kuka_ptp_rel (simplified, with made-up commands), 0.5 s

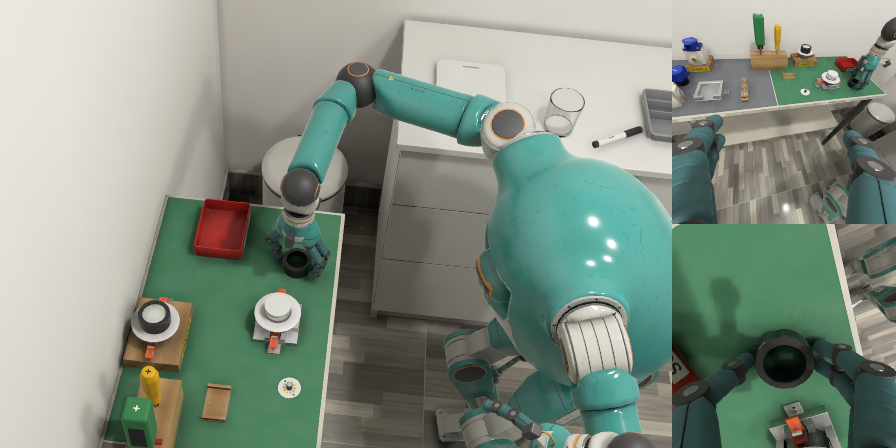R joints 99 61 -67 105 87 -89 -82, 509 -156 802, 0 0 -100, -84 54 0, 65, tips 0 -42 146, 12 41 147, -12 41 147. L joints 12 56 88 139 -66 103 -82, 295 384 1034, 71 -40 -58, -46 -89 5, 126, tips 0 75 145, 12 -74 147, -12 -74 147. Torso joints 363. Base. Camera 673 905 2305, -14 -60 -79, -99 14 6

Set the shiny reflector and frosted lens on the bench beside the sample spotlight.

R: PTP_REL {A1 8.34, A2 -2.17, A3 2.26, A4 -3.46, A5 6.40, A6 -6.71, A7 17.30}
R: GRIP(59.9)
R: SET_thumb({thumb_x 0.0, thumb_y 5.0, thumb_z 0.0})
R: SET_index({index_x 0.0, index_y -3.7, index_z 0.0})
R: SET_middle({middle_x 0.0, middle_y -3.4, middle_z 0.0})
L: PTP_REL {A1 0.00, A2 -0.20, A3 -0.21, A4 -0.02, A5 -0.18, A6 0.03, A7 -0.20}
